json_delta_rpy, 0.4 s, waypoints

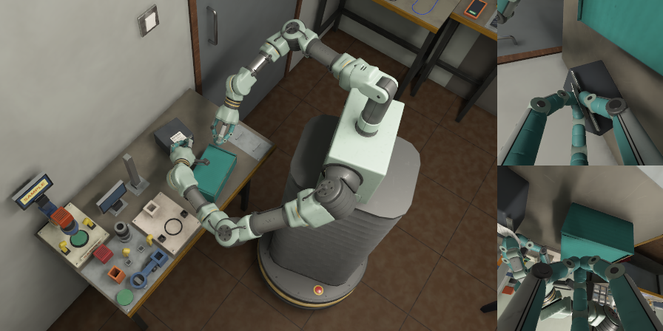R 515 -20 114, 8 65 -76, -96 25 11, 0, tips 0 -8 147, 6 3 147, -7 4 147. L 640 27 87, 35 -81 -47, -52 25 -82, 0, tips 0 6 147, 7 -6 145, -7 -6 146. Base. Camera 134 849 1647, 13 -46 -88, -93 -36 5

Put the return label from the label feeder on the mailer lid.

{"right": {"position": {"x": -0.2, "y": 0.4, "z": 0.2}, "thumb": {"thumb_x": 0.0, "thumb_y": 3.4, "thumb_z": -1.7}, "index": {"index_x": -5.1, "index_y": -2.9, "index_z": -2.9}, "middle": {"middle_x": 4.5, "middle_y": -2.9, "middle_z": -2.9}}, "left": {"position": {"x": -3.2, "y": 2.1, "z": 14.9}, "rotation": {"roll": 1.2, "pitch": 2.6, "yaw": 0.0}, "thumb": {"thumb_x": 0.0, "thumb_y": -12.3, "thumb_z": -6.9}, "index": {"index_x": -9.0, "index_y": 7.1, "index_z": -6.0}, "middle": {"middle_x": 10.7, "middle_y": 11.0, "middle_z": -7.8}}, "base": {"forward": 0.0, "left": 0.2, "turn_left": 0.0}}
